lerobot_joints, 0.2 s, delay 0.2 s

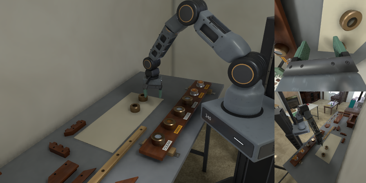R joints 64 45 100 0 35 61, 268 -418 903, 0 1 -100, 82 -57 -1, 70. Torso joints 587. Base. Camera 705 584 1474, -29 -85 -45, -93 36 -6
{"j1.pos": 63.7, "j2.pos": 45.0, "j3.pos": 100.3, "j4.pos": 0.3, "j5.pos": 35.2, "j6.pos": 60.7, "grip.pos": 75, "t1.pos": 586.8, "forward.pos": 0.0, "left.pos": 0.0, "turn_left.pos": 0.0}

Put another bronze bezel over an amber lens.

{"j1.pos": 57.7, "j2.pos": 55.2, "j3.pos": 81.4, "j4.pos": 0.2, "j5.pos": 43.5, "j6.pos": 24.9, "grip.pos": 75, "t1.pos": 586.8, "forward.pos": -0.1, "left.pos": 0.0, "turn_left.pos": 0.0}
